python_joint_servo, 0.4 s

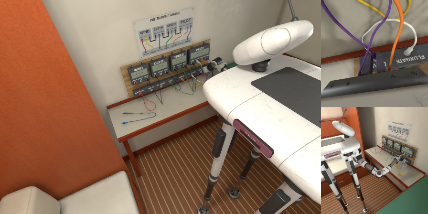R joints 74 69 -70 92 61 -68 11, 857 -285 873, 67 1 -74, -1 100 0, 12. Torso joints 569. Base. Camera -185 524 1705, 69 -24 -68, -42 -90 -11
arm.servo_j([1.297, 1.209, -1.229, 1.613, 1.073, -1.184, 0.183])
arm.gripper.move(0.012)
torso.move(0.569)
base.move(0.000, 0.000, 0.000)

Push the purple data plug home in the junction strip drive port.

arm.servo_j([1.340, 1.192, -1.233, 1.670, 1.070, -1.204, 0.190])
arm.gripper.move(0.000)
